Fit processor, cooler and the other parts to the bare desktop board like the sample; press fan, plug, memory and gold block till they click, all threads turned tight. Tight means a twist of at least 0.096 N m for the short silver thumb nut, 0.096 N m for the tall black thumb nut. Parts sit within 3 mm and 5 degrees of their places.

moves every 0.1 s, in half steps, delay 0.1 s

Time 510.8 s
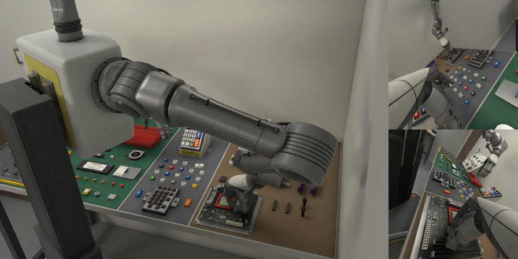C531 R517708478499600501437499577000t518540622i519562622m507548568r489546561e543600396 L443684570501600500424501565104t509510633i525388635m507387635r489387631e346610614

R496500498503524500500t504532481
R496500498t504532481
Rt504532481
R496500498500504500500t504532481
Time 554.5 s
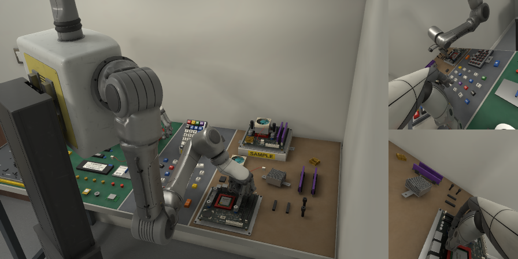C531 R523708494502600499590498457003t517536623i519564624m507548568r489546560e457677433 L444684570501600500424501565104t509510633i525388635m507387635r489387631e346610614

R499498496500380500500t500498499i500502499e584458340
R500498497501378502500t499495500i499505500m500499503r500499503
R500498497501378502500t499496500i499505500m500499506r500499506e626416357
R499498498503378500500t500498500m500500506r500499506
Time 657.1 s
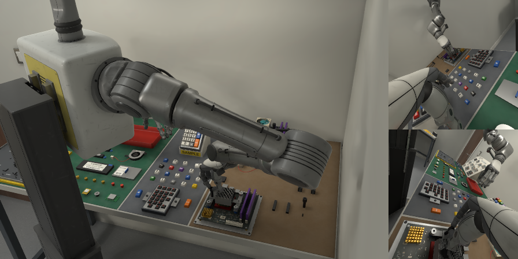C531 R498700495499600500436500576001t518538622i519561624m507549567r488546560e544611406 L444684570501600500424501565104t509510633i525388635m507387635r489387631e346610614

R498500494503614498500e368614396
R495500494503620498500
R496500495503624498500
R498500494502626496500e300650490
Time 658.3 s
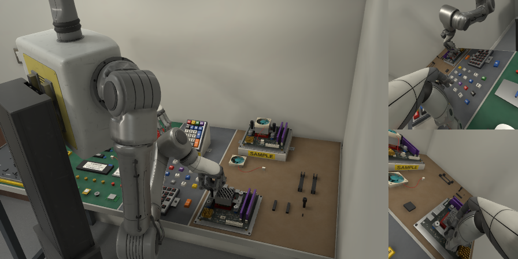C531 R498701494502600501596499474001t518538622i519561624m507549567r488546560e449675416 L443684570501600500424500565104t509510633i525388635m507387635r489387631e346610614

R497498500497554500500t500500501i500500501
R499500498499496498500t500499500i500501500e510500497
R500498497499436498500t500499500e550498416
R499498496499394498500t500499500
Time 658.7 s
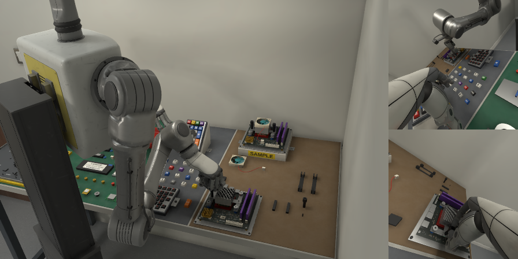C531 R498700494502600499588498452004t517537622i519564625m507549567r488546560e441676432 L444684570501600500424501565104t509510633i525388635m507387635r489387631e346610614

R499498496500380500500t500498500i500500499e606472346
R499500496501376502500t499494500i499504499m500500501r500499501
R500500497501376502500t499495500i499506499m500499506r500498505e651432358
R500498497501376502500t500498500m500498508r501499506
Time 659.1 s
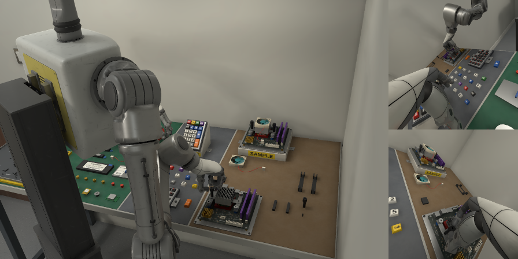C531 R498700494503600500594498533009t517533622i518566624m507549568r488546561e461671403 L444684569501600500424501565104t509510633i525388635m507387635r489387631e346610614

R502498499502376503500i500502500m500498508r501499506e685388400
R502498499502376503500m500500506r500499506
R502498499502378503500i500499500m500499503e699352471
R500496497501378504500m500500502r500500503
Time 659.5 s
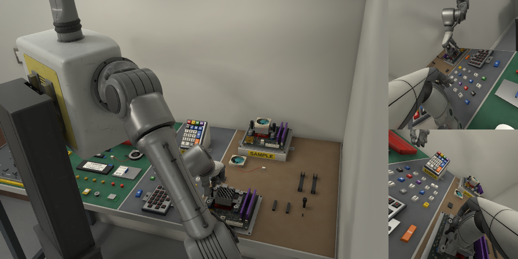C531 R498701494502600501535499594010t517532622i518570624m507547578r489544569e496651384 L444684570501600500424500565104t509510633i525388635m507387635r489387631e346610614

R502496499501380504500m500500502
R504496499501386504500e645372570
R506496501501394504500e611400585
R500496500501396504500e602406609
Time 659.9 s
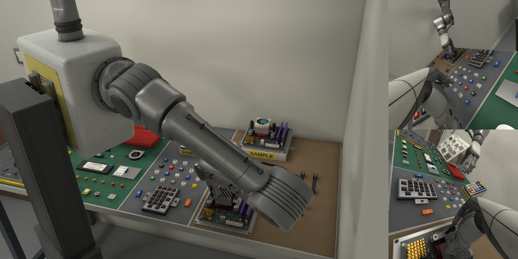C531 R498701494501600501456499590010t517532622i518570624m507546580r489544571e531623391 L444684570500600500424500565104t509510633i525388635m507387635r489387631e346610614

R498494501500392503500e600404640
R500496503498386501500
R498494504497382502500e555456653
R495494504497378502500
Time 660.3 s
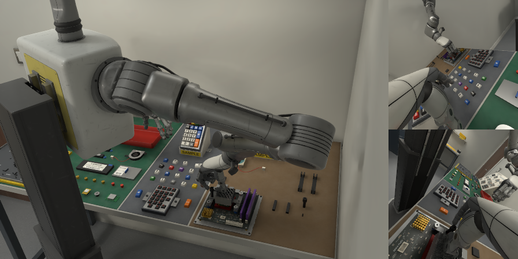C531 R499701494500600502406499534010t517532622i518570624m507546580r489544571e549606415 L444684569500600500424500565104t509510633i525388635m507387635r489387631e346610614

R494494502497376502500
R493496500497374502500
R494496502496376501500e496504641
R496498501497376500500
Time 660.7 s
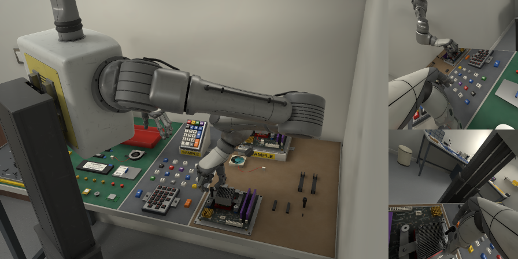C531 R498701494498600500413498451010t517532622i518570624m507546580r489544571e553605442 L444684570500600500424500565104t509510633i525388635m507387635r489387631e346610614

R497498500499376498500
R496498498499376498500e474498618
R496498498499376498500
R497498500499376498500e467484611
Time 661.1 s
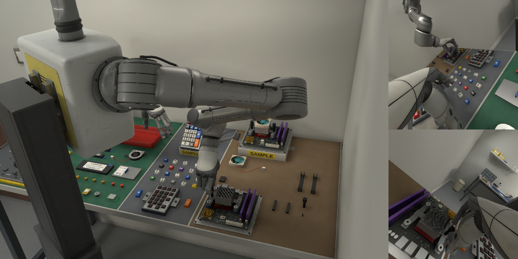C531 R497701494499600498492498400010t517532622i518570624m507546580r489544571e548605471 L444684570500600500424500565104t509510633i525388635m507387635r489387631e346610614

R499498498500376497500
R499498498500380497500
R498498497499412498500
R498498497499452498500
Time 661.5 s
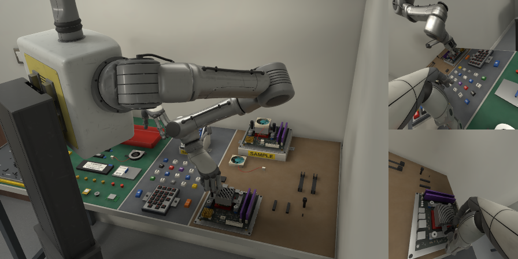C531 R497701494501600498560498420010t517532622i518570624m507546580r489544571e544603484 L443684570501600500424501565104t509510633i525388635m507387635r489387631e346610614

R500498497502482499500
R499500498502494499500
hold
hold
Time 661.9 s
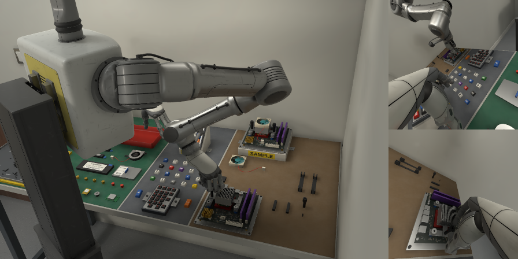C531 R497701494502600498570498429010t517532622i518570624m507546580r489544571e542602487 L444684570501600500424500565104t509510633i525388635m507387635r489387631e346610614

R500498500
Rt500501501i500498500
Rt501504501i501495500
Ri501495500
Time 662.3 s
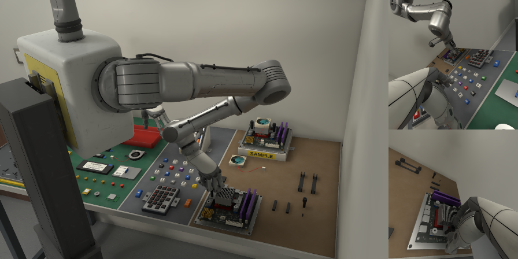C531 R497700494502600498570498429009t517533622i518569624m507546580r489544571e542602488 L443684570501600500424501565104t509510633i525388635m507387635r489387631e346610614

Rt501506500i501495500
Rt501506500i500499500
Rt501506500
Rt501507497i501492496
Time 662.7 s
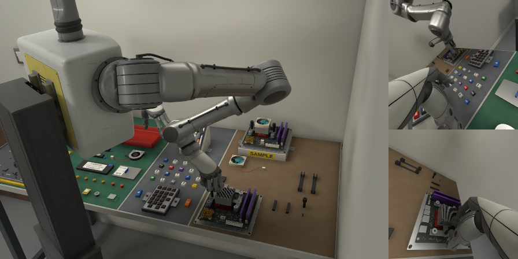C531 R497700494502600498570498429002t518538623i519566625m507547580r489544571e542602487 L444684570501600500424501565104t509510633i525388635m507387635r489387631e346610614

Rt502519491i504479488m500500497r500500497
R500500497t504529483i507469479
Rt504532482i507468478m500500496r500500497
R499500498500508500500t504532482m500500497r500500497
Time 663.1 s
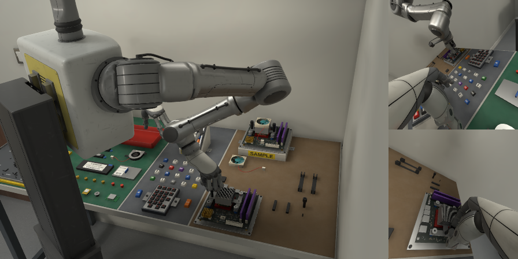C531 R497700494502600498570498429000t518540622i519563623m507547577r489544568e542602487 L444684570501600500424501565104t509510633i525388635m507387635r489387631e346610614

R500500500500546500500t504532482m500500497r500500497
R500500500500588500500t504532482m500500497r500500497
R500500500500610500500t504532482m500500497r500501497
R502500499500616500500t504531482m500500497r500501497
